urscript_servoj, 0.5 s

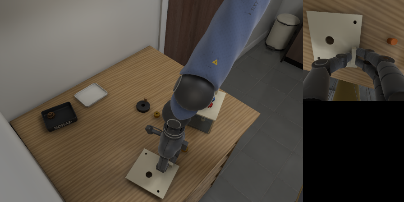R joints 127 5 -123 122 -48 17 -78, 560 96 40, 1 0 -100, 19 -98 0, 6, tips 0 -15 176, 15 14 178, -15 14 178. Torso joints 592. Base. Camera 386 428 754, 41 -53 -74, -77 -63 3
servoj([2.2131, 0.0839, -2.1392, 2.1231, -0.8357, 0.2951, -1.3614])
rq_move(245)
set_thumb([0.000, -0.015, 0.176])
set_index([0.015, 0.014, 0.178])
set_middle([-0.015, 0.014, 0.178])
set_torso([0.592])
set_base([0.000, 0.000, 0.0000])

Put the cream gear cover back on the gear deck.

servoj([2.3363, 0.1945, -2.0556, 2.1425, -0.9076, 0.4643, -1.0077])
rq_move(255)
set_thumb([0.000, 0.007, 0.166])
set_index([0.015, -0.002, 0.171])
set_middle([-0.015, -0.002, 0.170])
set_torso([0.591])
set_base([0.000, 0.000, -0.0002])
